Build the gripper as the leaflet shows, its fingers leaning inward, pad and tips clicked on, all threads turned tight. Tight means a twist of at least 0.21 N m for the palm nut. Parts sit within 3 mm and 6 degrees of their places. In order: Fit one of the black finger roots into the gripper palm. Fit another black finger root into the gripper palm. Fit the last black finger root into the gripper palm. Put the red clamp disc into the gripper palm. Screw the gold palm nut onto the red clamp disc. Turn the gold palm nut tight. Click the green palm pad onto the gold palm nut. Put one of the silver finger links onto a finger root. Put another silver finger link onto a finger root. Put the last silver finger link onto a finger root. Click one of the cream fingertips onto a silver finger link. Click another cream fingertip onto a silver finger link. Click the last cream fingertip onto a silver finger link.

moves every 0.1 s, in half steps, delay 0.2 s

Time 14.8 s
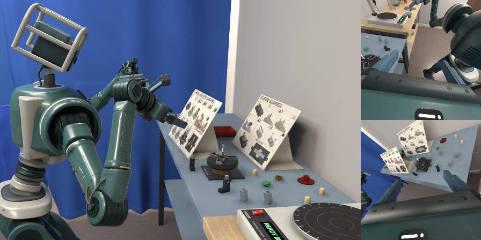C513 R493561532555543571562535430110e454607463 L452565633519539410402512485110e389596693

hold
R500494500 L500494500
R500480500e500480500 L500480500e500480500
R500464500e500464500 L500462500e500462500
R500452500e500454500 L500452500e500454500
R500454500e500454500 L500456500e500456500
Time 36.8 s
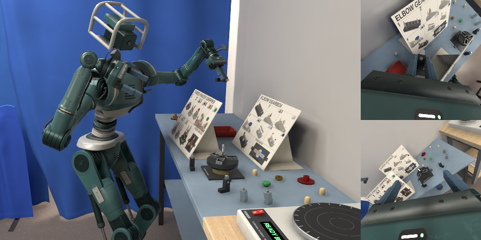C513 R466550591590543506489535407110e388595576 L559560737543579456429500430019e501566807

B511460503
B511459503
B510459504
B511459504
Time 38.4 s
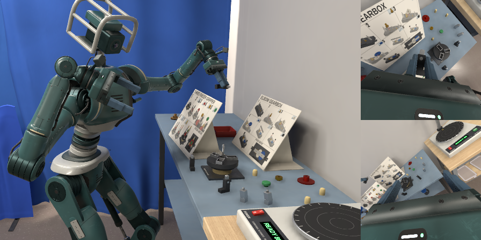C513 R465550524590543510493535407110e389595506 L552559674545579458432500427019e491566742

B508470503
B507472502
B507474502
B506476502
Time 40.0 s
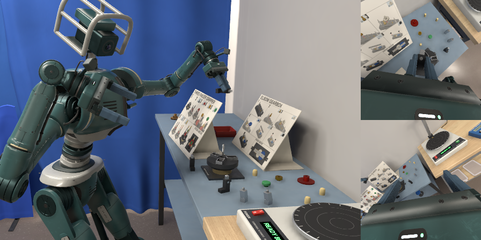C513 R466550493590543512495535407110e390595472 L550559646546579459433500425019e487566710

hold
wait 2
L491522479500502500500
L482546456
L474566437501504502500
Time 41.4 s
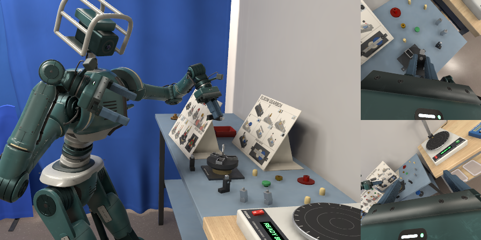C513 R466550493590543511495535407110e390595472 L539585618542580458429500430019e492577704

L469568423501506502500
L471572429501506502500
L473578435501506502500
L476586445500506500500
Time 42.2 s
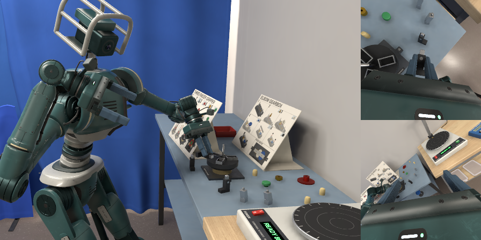C513 R466550493590543511495535407110e390595472 L527616589538581456424500436019e498595685

L498554497500502500500
L498528501
hold
hold
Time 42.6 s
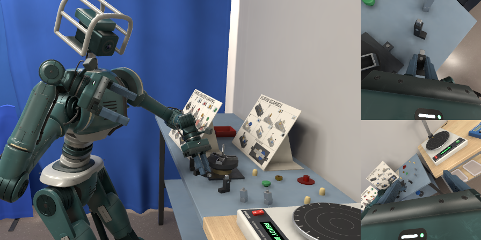C513 R466550494590543511495535407110e390595472 L526632586536582455422500437019e495602684

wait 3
L500500500
hold
hold
L497516502500496500500
L495532504500494500500
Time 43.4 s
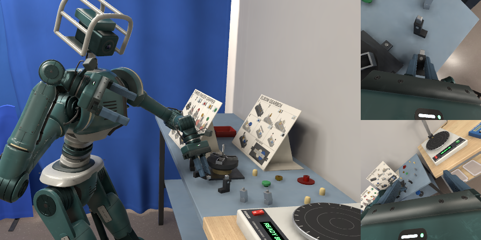C513 R466550493590543512495535407110e390595472 L525633587536582455422500437019e494602684

L495534504500494500500
L498526501
L500518500
L500512500
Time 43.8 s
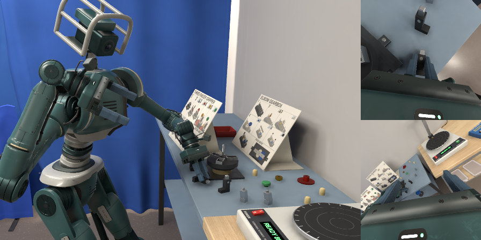C513 R466550494590543512495535407110e390595472 L525639587538582457425500434019e492604684

hold
hold
R500500500500500500460 L500506500501500502515
R500500500500500500460
R500500500500500500460 L500502500
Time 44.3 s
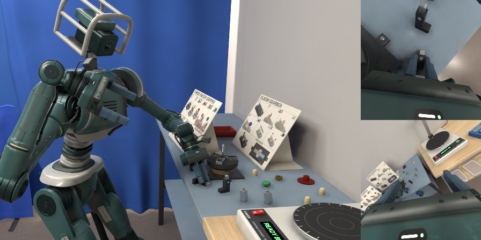C513 R466550493590543511495535407110e390595472 L525640587538582457425500434019e491605685

R500500500500500500460
R500500500500500500460
R500500500500500500460
hold
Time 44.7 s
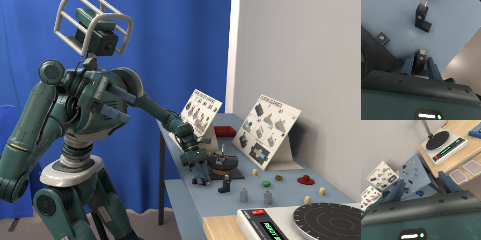C513 R466550493590543511495535407082e390595472 L525641587537582457425500434034e491605684

hold
hold
hold
L500496500
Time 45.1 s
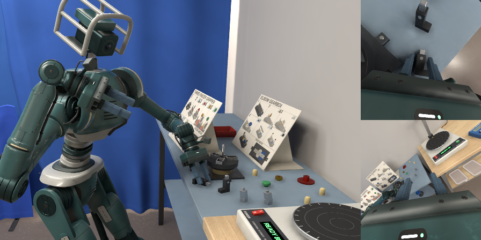C513 R466550493590543511495535407046e390595472 L525641587537582457425500434034e491605684

L500468500
L500434500e523474497
L501408502499496498500e531466494
L502396503498492497500
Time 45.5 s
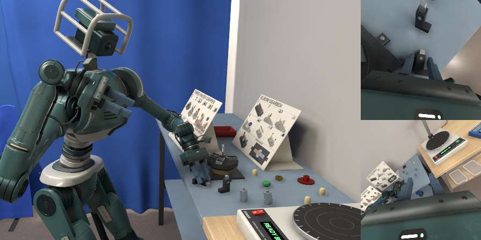C513 R466550494590543512495535407042e390595472 L525639587537582457425500434034e492605684

L503390508496488495500
L506390511495486496500
L509392518495486496500
L509394526496488495500
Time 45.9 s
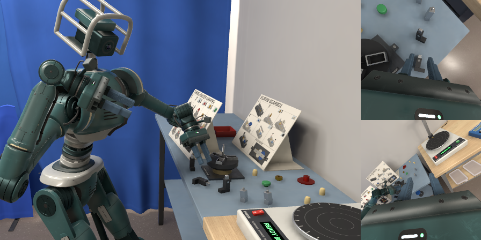C513 R466550494590543512495535407042e390595472 L525618588541581458428500431034e498598683

L511396534496488495500
L513400543498486497500
L516406553498486497500
L519410561496488495500
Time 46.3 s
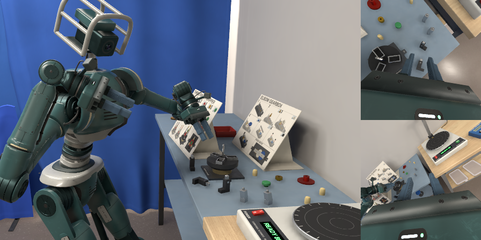C513 R466550493590543512495535407042e390595472 L527596593548578459435500424034e503589682

L522418571496488495500
L525426579496486495516
L525430582496486495500
L525430582496486495500e466446561
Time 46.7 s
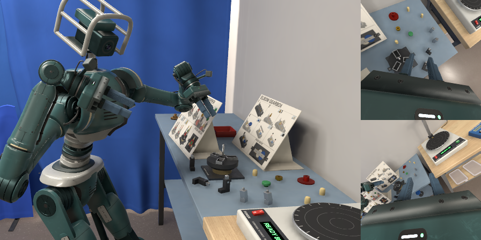C513 R466550493590543512495535407042e390595472 L531577606554575462442500418034e504579688

L522430579498488494500e465448557
R500500500 L521432574498488494500e470460543
L517444558498490497500
L512458539499492498500
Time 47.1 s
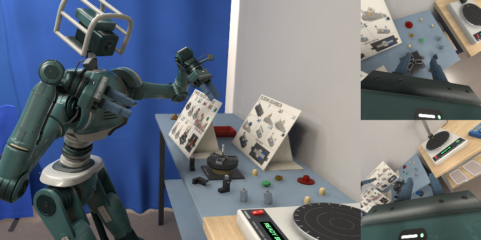C513 R466549494590543512495535407042e390595472 L536562623560572466451500413050e497570700

L507478520
hold
L500500500
hold
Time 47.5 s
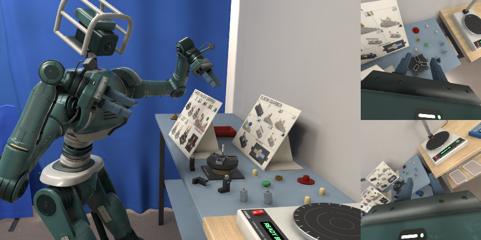C513 R466550493590543512495535407042e390595472 L538553632563571468455500411050e495566703

hold
L500500500
hold
R502502499503500500500
R506504498507498502500
R509506498511498502500e508508501
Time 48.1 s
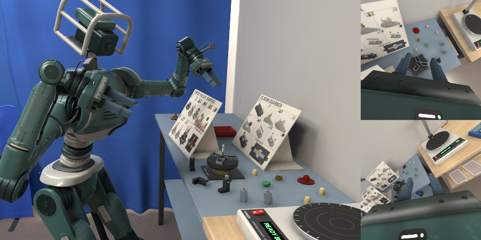C513 R466550493590543512495535407042e390595472 L538553632563571469455500411050e495566703

R513510497517498502500e515514503
R518514497521496504500e519518505
R522516496525494506500e522518506
R526520498530494507500e525520506
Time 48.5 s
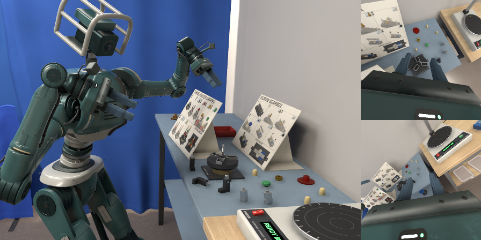C513 R468551493589543517496544410042e391596473 L538553632563571469455500411050e495566703

R531522501534492509500e529524508
R536526505536490510500e536524510
R542530508537488512500e543526513
R549532515541486514500e545526513
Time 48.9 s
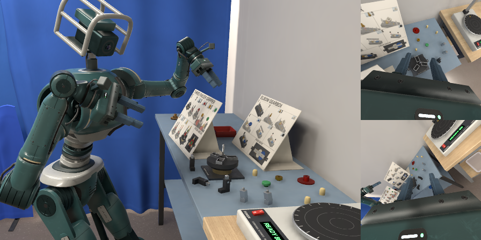C513 R474555493585543532497563422042e396601474 L538553632563571469455500411050e495566703

R555534523543484517500e551524514
R561536531543482520500e556524518
R564538541543480523500e561522521
R568538553539478525500e567518522
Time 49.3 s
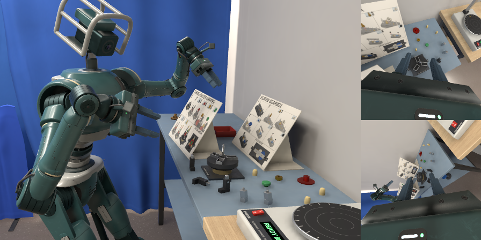C513 R484562496575539553496583444042e406606477 L538553632563571469455500411050e495566703

R570540565537476529500e570516522
R571538577536474530500e572510525
R571538589533472533500e576506530
R568536602527472535500
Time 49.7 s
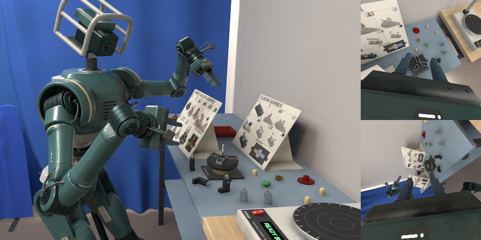C513 R499570508557534575486594468042e420609481 L538553632563571469455500411050e495566703

R562538614520470540500
R555536622513470540500e580486532
R547538625509470541500e577480535
R537538625503472540500e575476536
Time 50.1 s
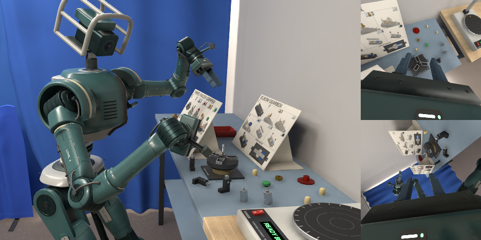C513 R513578530530531590466592480042e436609488 L538553632563571469455500411050e495566703

R529540627495474539500e573470540
R521544623488476540500e570464539
R512546614484478538500e567460542
R505550605477480535500e562460541
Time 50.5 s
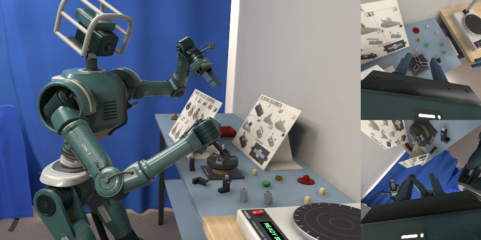C513 R520586556501536593445579471042e452604496 L538553632563571469455500411050e495566703

R502552594471484532500e557456542
R499554581469486529500e552454541
R495554566467490525500e545454539
R497554552466494521500e539456538
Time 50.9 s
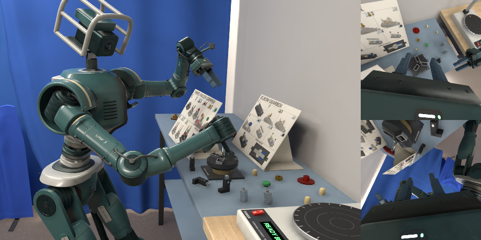C513 R521597578478548585433556451042e466596505 L538553632563571469455500411050e495566703

R499550538466496518500e534456537
R501548527464498515500e530456535
R502544519464500512500e525458533
R504538509467502510500e521464531
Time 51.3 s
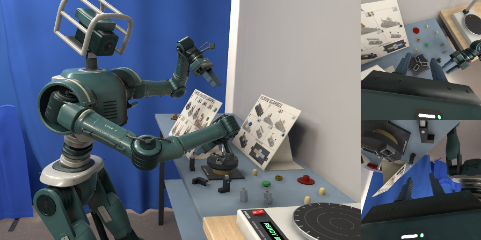C513 R521608588465562570429531437042e474587513 L538553632563571469455500411050e495566703

R507532502471504505500e515468523
R509528498472504503500e513470523
R509524496477504503500e511474522
R508518494481504502500e511476517
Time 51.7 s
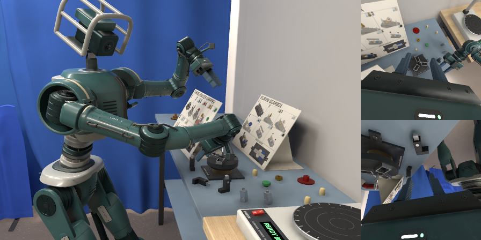C513 R522616590462575555427512433042e479579520 L538553632563571469455500411050e495566703

R507512492483504501500
R505508494487502500500
R505506496493502500500
hold
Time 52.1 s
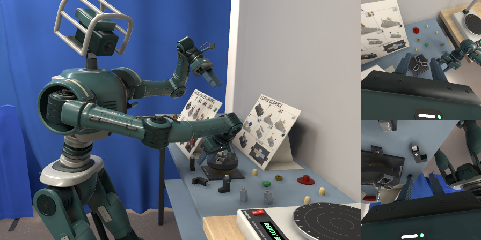C513 R523619589462581545425501434042e481574523 L538553632563571469455500411050e495566703

hold
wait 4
R501530502499498498500
R504558502
R501574502500498500500
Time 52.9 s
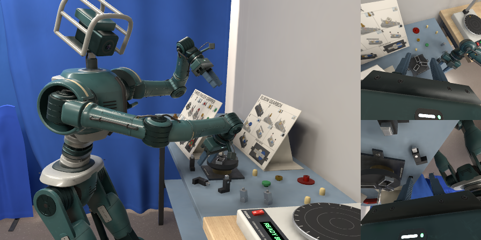C513 R524620588462582544424500435042e481573524 L538553632563571469455500411050e495566703

R501568502
R500558500
R500544500500500500490
R502530499
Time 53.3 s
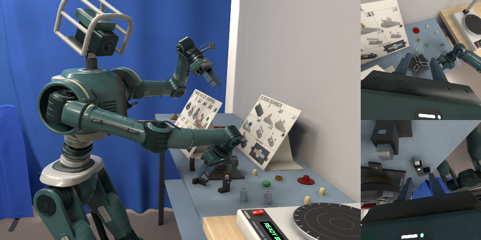C513 R524633589462582543425500434042e481579528 L538553632563571469455500411050e495566703

R500518500
R500508500
hold
hold
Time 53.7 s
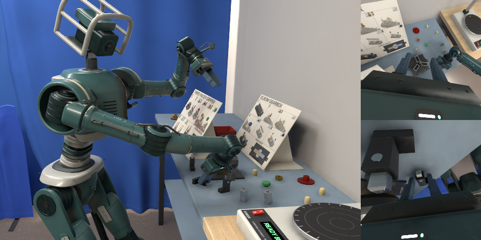C513 R525640588462582543425500434032e480582530 L538553632563571469455500411050e495566703

R500500500500500500468
hold
hold
hold
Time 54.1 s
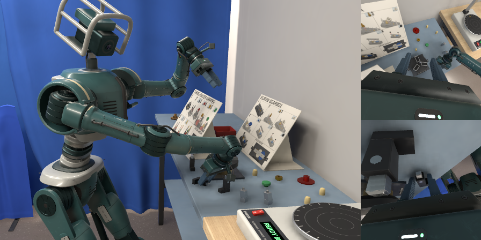C513 R525640588462582543425500434027e480582530 L538553632563571469455500411050e495566703

hold
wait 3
R494470499
R483442498
R451444492
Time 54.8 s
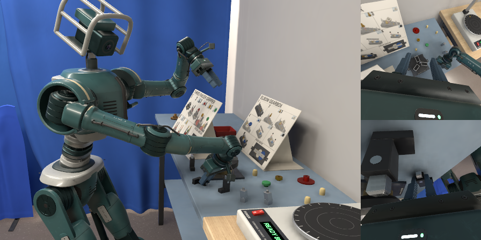C513 R525640588462582543425500434019e480582530 L538553632563571469455500411050e495566703

R419466489
R399476486
R390476488
R397478488495492496500
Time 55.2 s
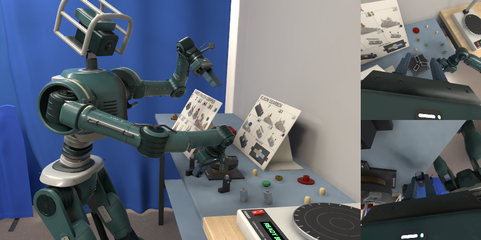C513 R515631587463582543425500434019e478580517 L538553632563571468455500411050e495566703

R410480488490484490500
R427484490485478487500
R436486491482474483500
R441484492481472479500
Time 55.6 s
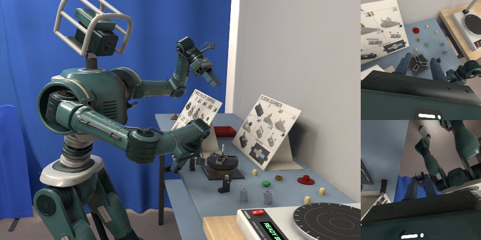C513 R494626584464585538428501430019e472578502 L538553632563571468455500411050e495566703

R442482494483472478500
R446478501485472477500
R449476509485472477500
R467472523486472475500
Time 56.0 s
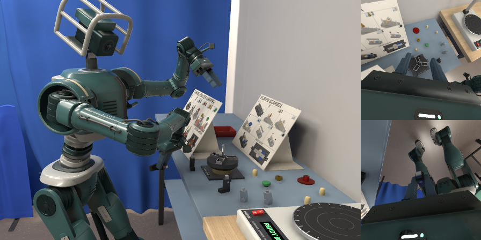C513 R481623583472594520443500418019e473571501 L538553632563571469455500411050e495566703

R491468534487472477500
R519472541489474476500
R540478542491474474500
R553484540492472473500
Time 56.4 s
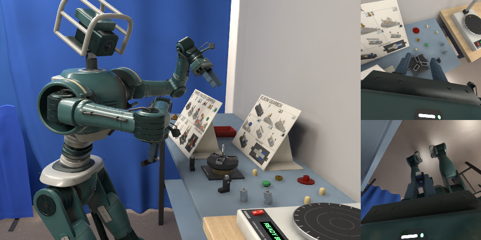C513 R475618587486599506461500408019e478563509 L538553632563571469455500411050e495566703

R556488538494472472500
R560490535495472471500
R561492534497472472500
R563492533498472471500
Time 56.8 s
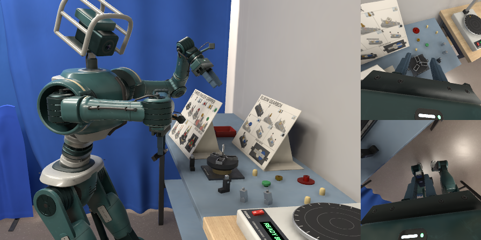C513 R484614595505600499479500402019e482556521 L538553632563571469455500411050e495566703

R562492535500474470500
R562490535501474472500
R562492535501472472500
R562492535504472472500
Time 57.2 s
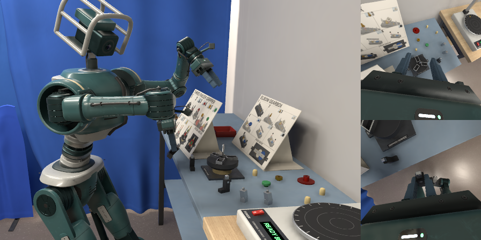C513 R497612603525597500499500400019e483553528 L538553632563571469455500411050e495566703

R561490537505472471500
R561490537507472472500
R560492539508472471500e500498507
R559494541509472473500
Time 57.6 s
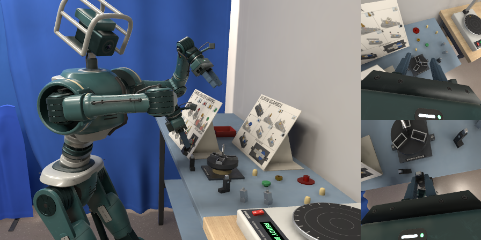C513 R510610610543590508519500402019e483551532 L538553632563571469455500411050e495566703

R558494539509472473500
R558494539512472473500
R558494539513472475500
R558498539515474476500
